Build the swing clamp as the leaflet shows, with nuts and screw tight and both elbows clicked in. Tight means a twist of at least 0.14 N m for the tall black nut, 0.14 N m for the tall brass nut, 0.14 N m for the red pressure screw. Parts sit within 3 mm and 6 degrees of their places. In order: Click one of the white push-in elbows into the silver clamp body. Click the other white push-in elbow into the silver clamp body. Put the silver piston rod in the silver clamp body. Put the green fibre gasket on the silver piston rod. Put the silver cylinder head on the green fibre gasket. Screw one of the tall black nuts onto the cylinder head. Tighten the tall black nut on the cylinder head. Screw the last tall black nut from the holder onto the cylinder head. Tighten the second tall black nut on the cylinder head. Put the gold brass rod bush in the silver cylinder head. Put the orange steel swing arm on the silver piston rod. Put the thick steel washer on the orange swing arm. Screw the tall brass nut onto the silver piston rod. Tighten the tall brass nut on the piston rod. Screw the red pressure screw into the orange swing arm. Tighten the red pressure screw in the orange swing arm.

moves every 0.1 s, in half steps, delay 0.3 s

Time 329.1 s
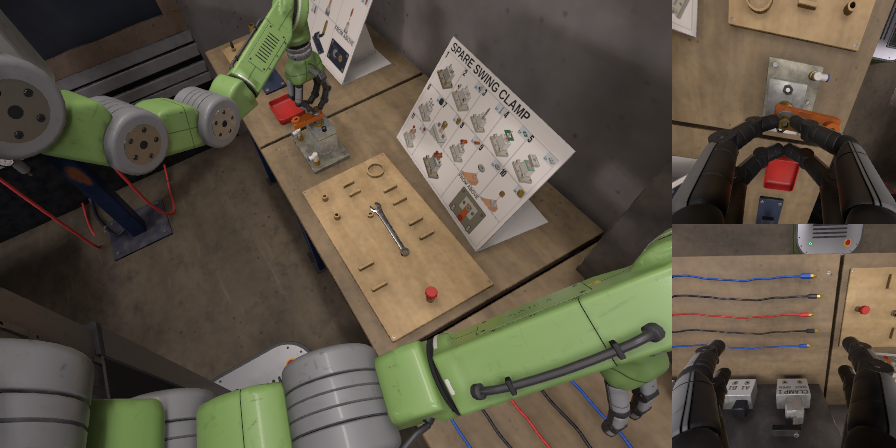C556 R557640279500600500453500588126t518426647i518574647m482574647r482426647e485601261 L459672456500600500413500450009t518512646i518487645m482494644r482506644e420619389

L517498491500626500500t500491497i500511496m500505498r500494498
L514498488500626500500t500493497i500510496m500504498r500496498
L512498484500626500500i500509497m500503499r500497499
L509498482500626500500t500494497i500508497m500502499r500498499
L506498479501626498500t499495498i500507498m500501500
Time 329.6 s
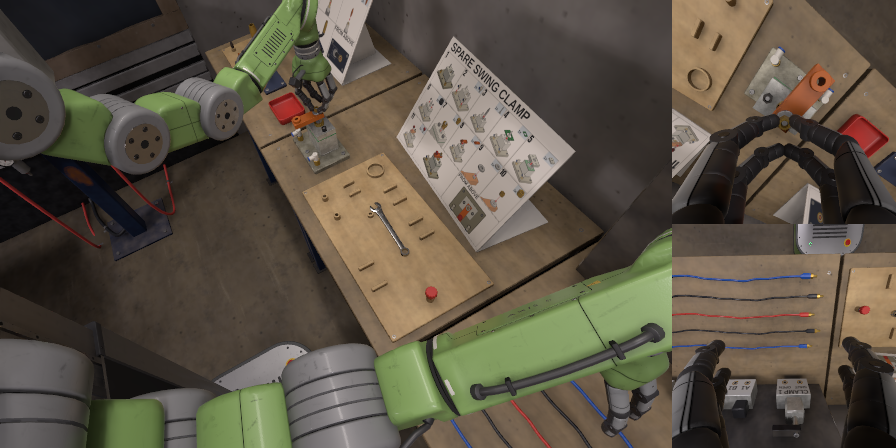C556 R557640279500600500453500588126t518426647i518574647m482574647r482426647e485601261 L464672456500600500417500556009t519512646i518488646m482494644r482506644e423615390

L503498477501626498500r500498499
L497498478500626500500i501508497m500502499
L493500479500626500500t500494498i501508497
L489500481500626500500
L485500483500626500500
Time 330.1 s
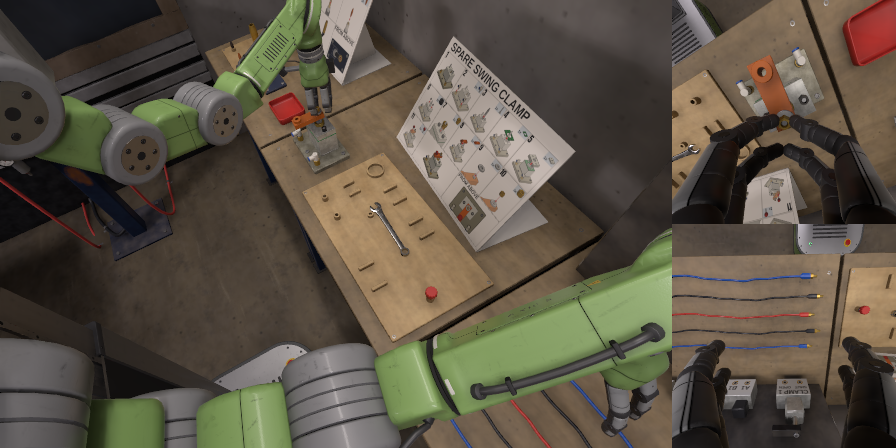C556 R557640279500600500453500588126t518426647i518574647m482574647r482426647e485601261 L466672451500600500525500597009t518512646i518487646m482493644r482507644e423615386

L483500486499626502500
L480500490499626502500t499495498i501507497m500501499
L479500494500626500500i501507497r500499499
L478500498500626500500i501507497
L480500502500626500500i501508497m500502499r500498499
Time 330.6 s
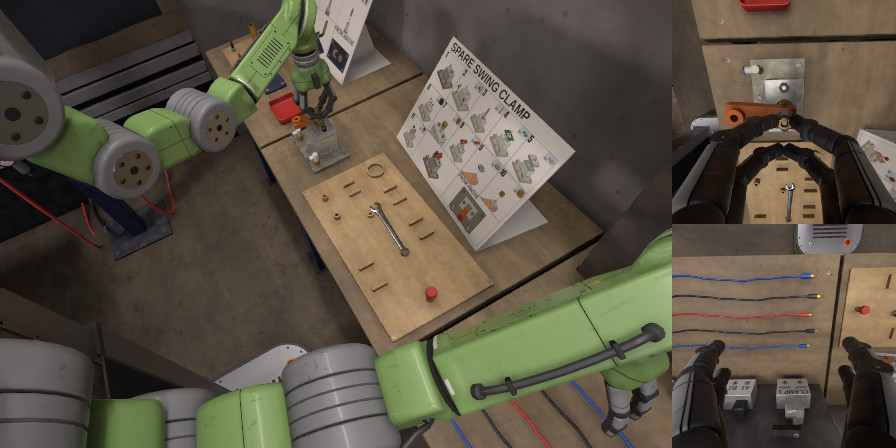C556 R557640279500600500453500588126t518426647i518574647m482574647r482426647e485601261 L463672448500600500595500531009t519512646i518487646m482493644r482507644e421615383

L482498506500620500500i501507497
L488498506499592502500t500499499i500502499m500501500r500499500
L492498504500558500500t500501500i500499500m500499500r500501500
L496498502500528500500t500502500i500499500m500498500r500502500
Lt500502500i500498500m500497500r500502500
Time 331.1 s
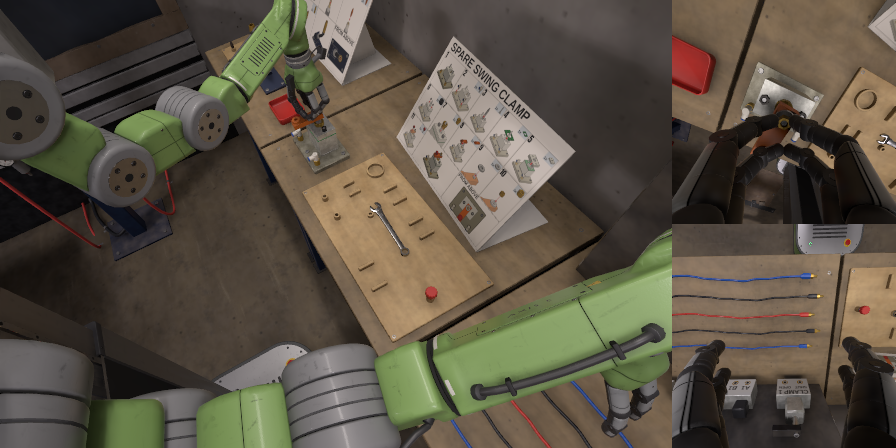C556 R557640279500600500453500588126t518426647i518574647m482574647r482426647e485601261 L458672449500600500569500427010t518512646i518486646m482493644r482507644e418612383

Lt500503500i500498500m500497500r500503500
Lt500502500i500498500
hold
hold
L503498492500450500500i500501500m500497501r500503501
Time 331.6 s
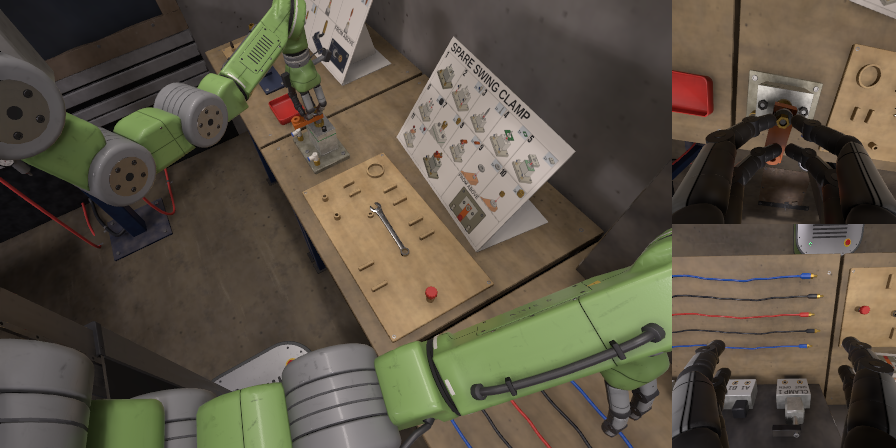C556 R557640279500600500453500588126t518426647i518574647m482574647r482426647e485601261 L458672449500600500559500419017t518516646i518483647m482490644r482510644e418612383

L510498487500402500500t500501500m500496502r500504502
L515498487500376500500m500495502r500505502
L517498491500374500500
L518498496500374500500
L517498501500374500500
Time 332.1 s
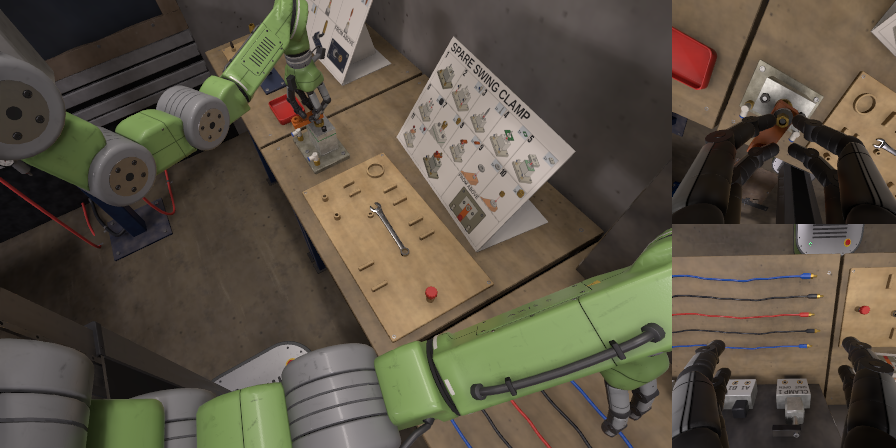C556 R557640279500600500453500588126t518426647i518574647m482574647r482426647e485601261 L459672448500600500588500452017t518516646i518483647m482487645r482513645e418613382

L516498505500374500500r500501501
L514498508500374500500m500499501
L511498511500374500500
L509498515500376500500
L505498517503376500500
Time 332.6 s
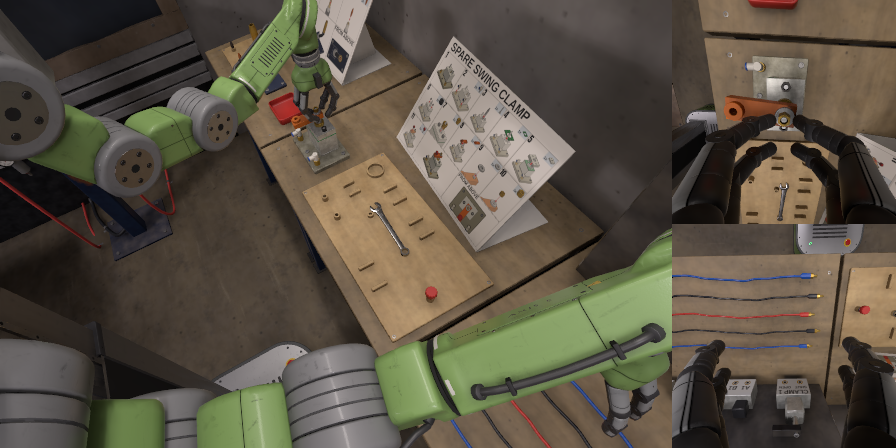C556 R557640279500600500453500588126t518426647i518574647m482574647r482426647e485601261 L464672448500600500582500558017t518517646i518484647m482484646r482516646e421615384

L500498516503374500500
L496498515500374500500
L492496517500374500500i500499500
L488498516500374500500
L486498512500374500500
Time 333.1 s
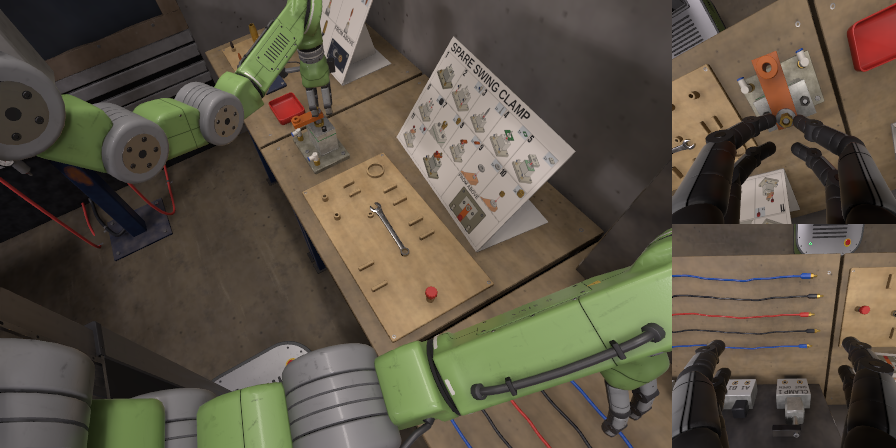C556 R557640279500600500453500588126t518426647i518574647m482574647r482426647e485601261 L466672452500600500485500599017t518517646i518484647m482483647r482517647e423616387

L483498509501374498500
L479498504500374500500
L478498498500374500500
L480496497500374500500
L481498492500374500500
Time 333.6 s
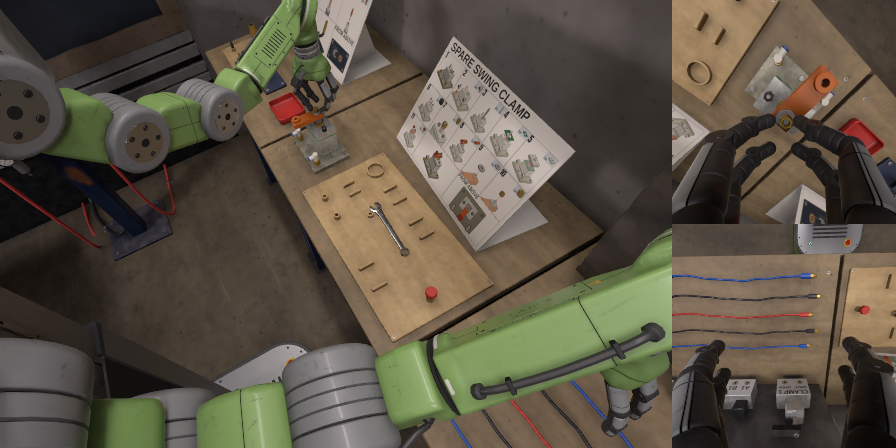C556 R557640279500600500453500588126t518426647i518574647m482574647r482426647e485601261 L463672456500600500405500530018t518517646i518483647m482483647r482517647e423616390

L481498488500374500500
L484500485500376500500
L488500483500382500500t500498501i500503500m500504500r500497500
L494496485500408500500t500496501i500505500m500505500r500495500
L496498489500450500500t500495500i500505500
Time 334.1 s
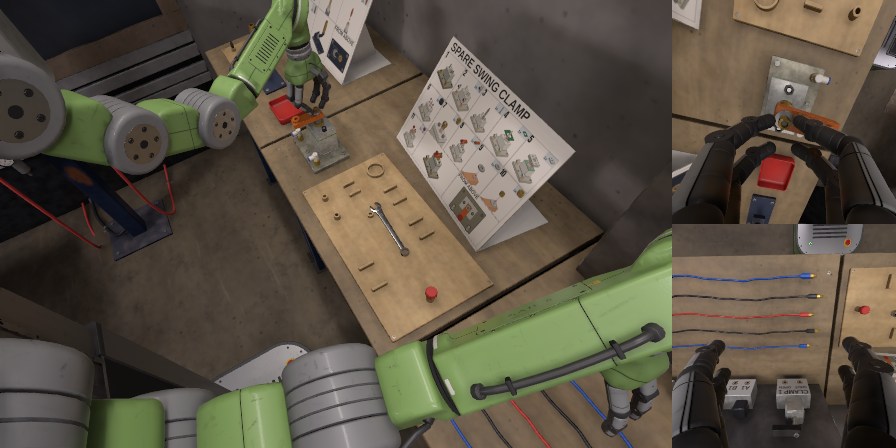C556 R557640279500600500453500588126t518426647i518574647m482574647r482426647e485601261 L458672455500600500431500427018t518517646i518483647m482483647r482517647e420619389

L500498500500522500500t500496498i500506498m500506498r500494498
L503500510500586500500t500493497i500511496m500511496r500490496
L507500513500618500500t500494498i500509497m500509497r500492497
L511498511500626500500t500493497i500510496m500507497r500493497
L515498510500626500500i500509497r500495498
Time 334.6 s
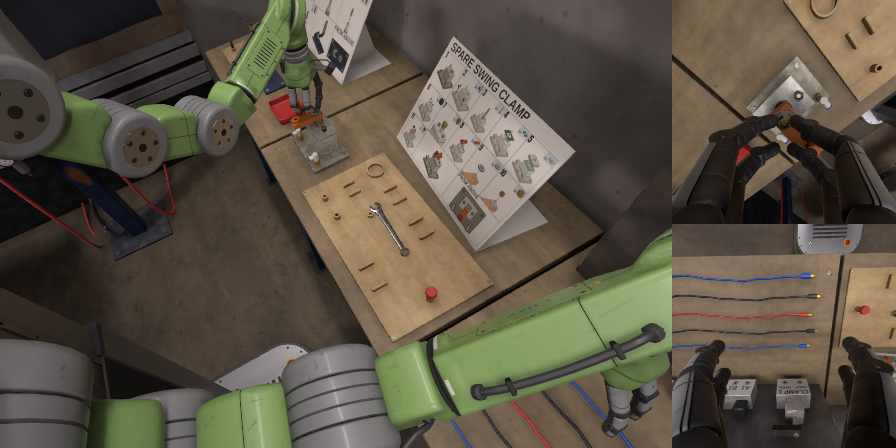C556 R557640279500600500453500588126t518426647i518574647m482574647r482426647e485601261 L457672453500600500462500408011t518513646i518486646m482490646r482510646e419622387

L516498505502626501500t500495498i500508497m500503498r500496499
L516498502502626501500t499496499i500506498m500502499r500497499
L517498498500626500500r500498499
L517498495500626500500
L516498490501626498500t499497499i500505499m500501500r500499500
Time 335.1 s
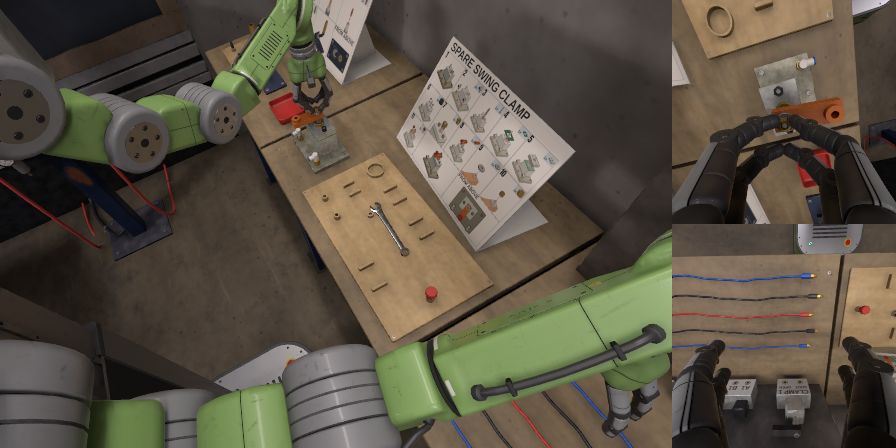C556 R557640279500600500453500588126t518426647i518574647m482574647r482426647e485601261 L461672456500600500400500493008t519512646i518488646m482494645r482507645e421617390

L515498487501626498500i500504499
L512498484500626500500t499498499i500503499m500500501r500501500
L509498482500626500500t499499499i501502499m500499500r500501500
L504498478500626500500i501502499m500499500r500502500
L500498477500626500500i501501499
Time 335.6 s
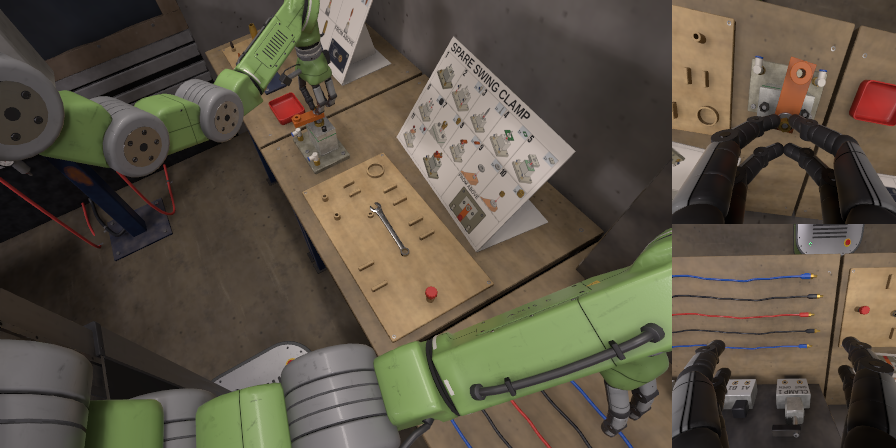C556 R557640279500600500453500588126t518426647i518574647m482574647r482426647e485601261 L465672454500600500449500586008t519512646i518488646m482493645r482507645e423615389

L494498478500626500500t500495498i501505498m500502499r500498499
L489498479500626500500t500493498i501509497m500506498r500494498
L484498482500626500500t500492497i501512496m500508497r500492497
L483498486498626499500
L481500488498626499500t500493497i501510496m500505498r500495498
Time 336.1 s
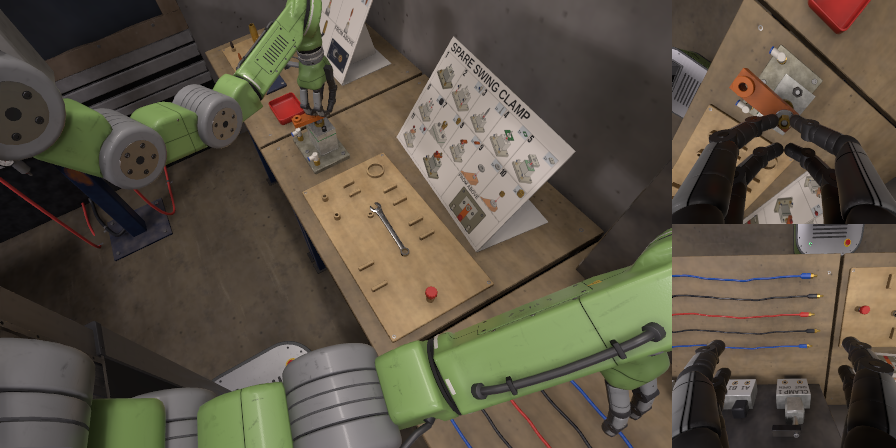C556 R557640279500600500453500588126t518426647i518574647m482574647r482426647e485601261 L465672449500600500564500577010t519513646i518487646m482493645r482507644e422616385

L481500492500626500500t499494498i501508497m500503499r500497499
L481498498500622500500t500496499i501506498m500502499r500498499
L487498500500592500500t500499500i500502500m500501500r500499500
L490500500500558500500t500501500i500499500m500500499r500501500
L494500498500528500500t500502500m500499500
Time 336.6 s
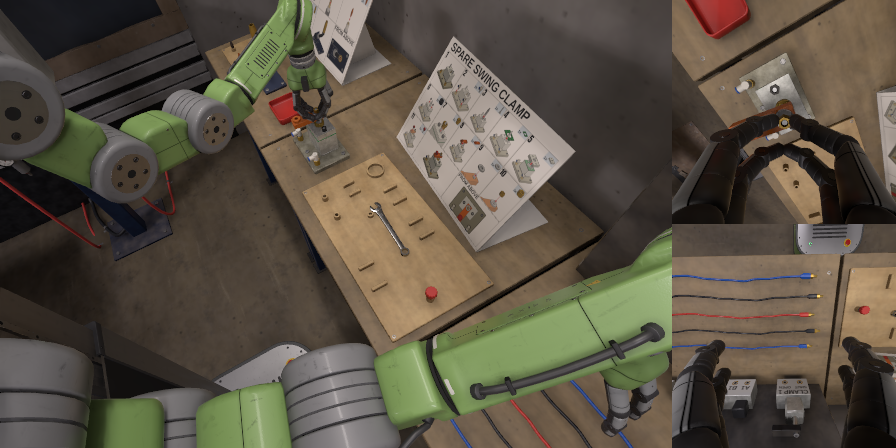C556 R557640279500600500453500588126t518426647i518574647m482574647r482426647e485601261 L461672447500600500599500488010t519512646i518487647m482494645r482507645e419615382

Lt500502500i500498500m500498500r500502500
Lt500503500i500498500m500497500r500502500
Li500497500m500497500r500503500
Lt500501500
Li500498500
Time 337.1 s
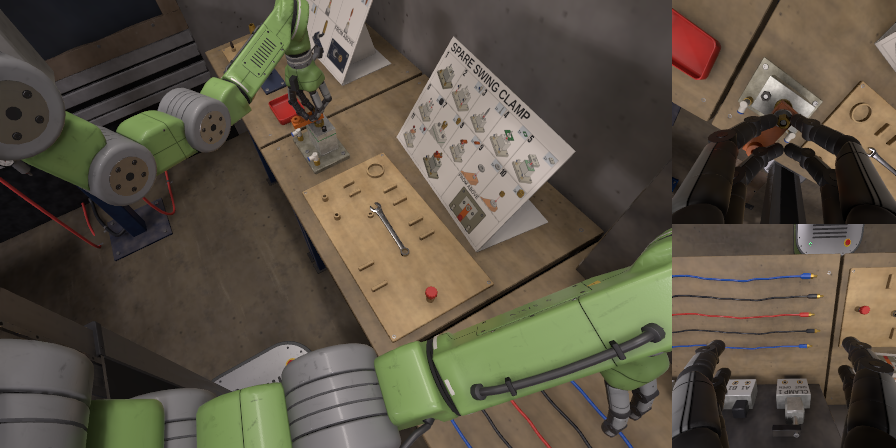C556 R557640279500600500453500588126t518426647i518574647m482574647r482426647e485601261 L460672448500600500588500452014t519515647i518485647m482492645r482509645e418614382

hold
hold
L498498499500486500500
L502498501500466500500i500501500m500498500r500502500
L506496502500446500500m500495501r500504501
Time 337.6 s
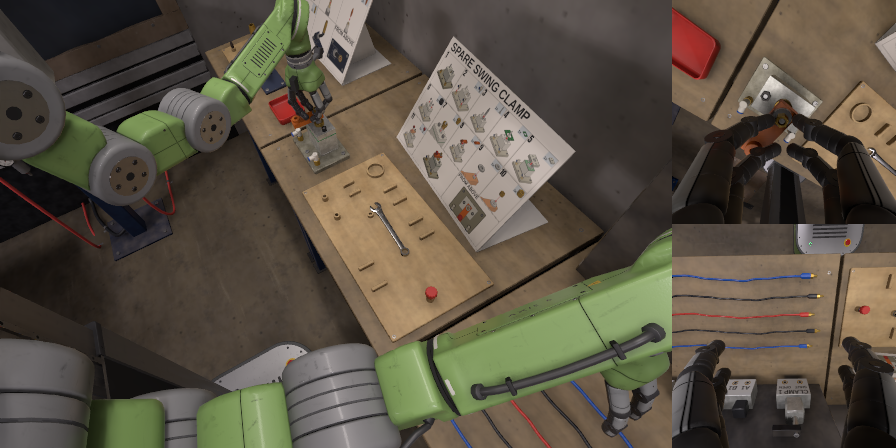C556 R557640279500600500453500588126t518426647i518574647m482574647r482426647e485601261 L460672448500600500588500453018t519516647i518482647m482490645r482511645e418614382

L508496503500434500500t499501500m500495501r500504501
L507496501500426500500m500496501r500504501
L509496502501424498500m500497501
L509496502501424498500r500502501
L508498503500424500500
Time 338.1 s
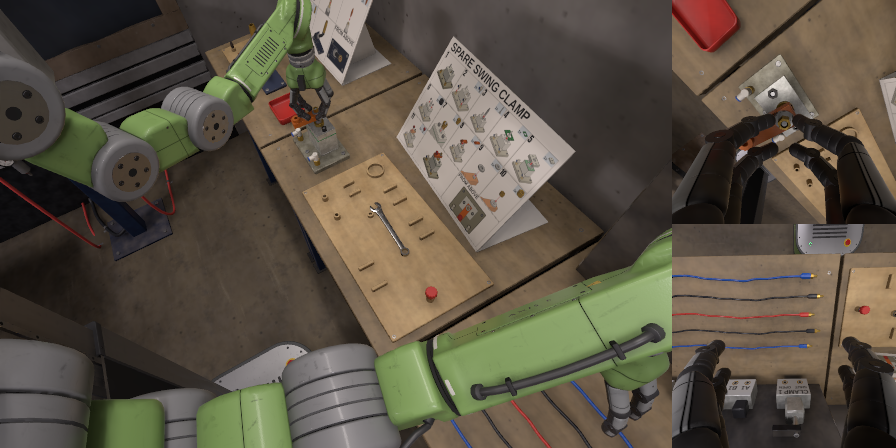C556 R557640279500600500453500588126t518426647i518574647m482574647r482426647e485601261 L461672449500600500600500498018t518517647i518483647m482485646r482515646e420615384

L508496503500424500500
L509496502500424500500
L509496502500424500500
L507498501500424500500
L506496502500426500500
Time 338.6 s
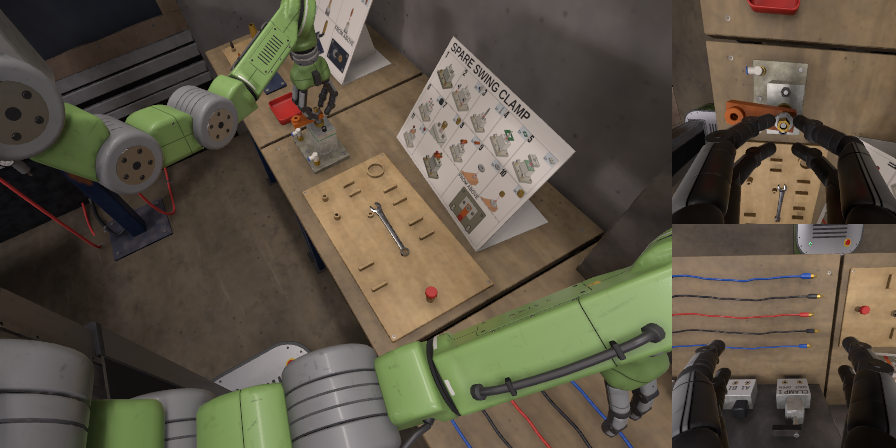C556 R557640279500600500453500588126t518426647i518574647m482574647r482426647e485601261 L463671450500600500583500556018t518517647i518483647m482484646r482517647e421615385

L506496502500428500500
L506496502500440500500
L503498500500456500500t500499500i500502500m500501500r500499500
L502498501500474500500t500495500i500506500m500505500r500495500
L498498499
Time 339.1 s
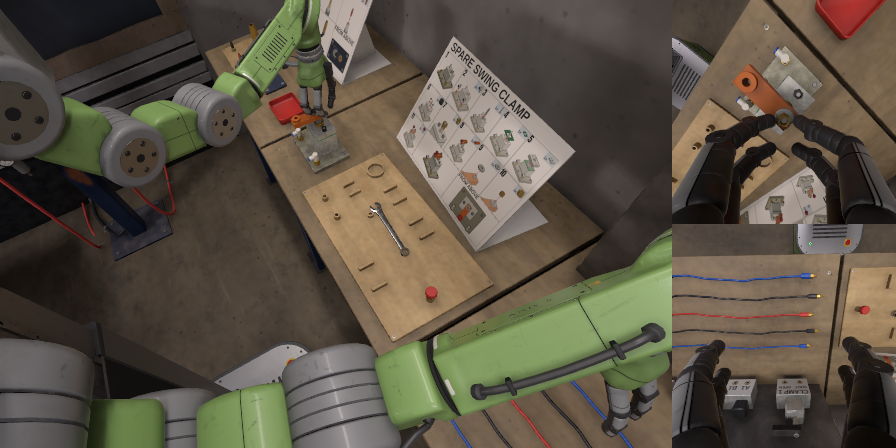C556 R557640279500600500453500588126t518426647i518574647m482574647r482426647e485601261 L466671451500600500528500596018t518517647i518483647m482484646r482517647e423615387

Lt500495500i500506500m500505500r500495500
Lt500499500i500501500m500505500r500495500
Lm500505500r500495500
Lt500500499m500505500r500495500
Li500501499m500505500r500495500
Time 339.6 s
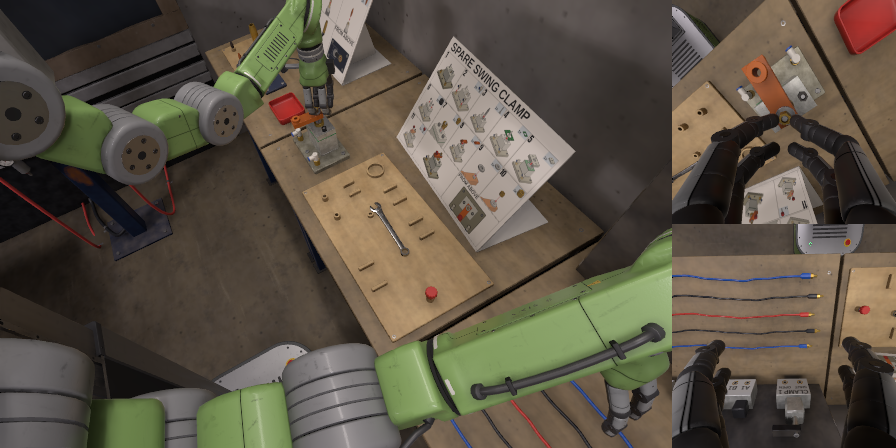C556 R557640279500600500453500588126t518426647i518574647m482574647r482426647e485601261 L466671451500600499517501599011t518513647i518487648m482489647r482511647e423615387

Lt500492497i500511495m500508496r500492496
Lt500483493i500523489m500519489r500481489
Lt500476488i500533481m500529480r500471480
L498498496501516498500t500476487i500534480m500529480r500470480
L496498492501536498500r500471481
L493504489502550501500t500484491i500526484m500527483r500473483
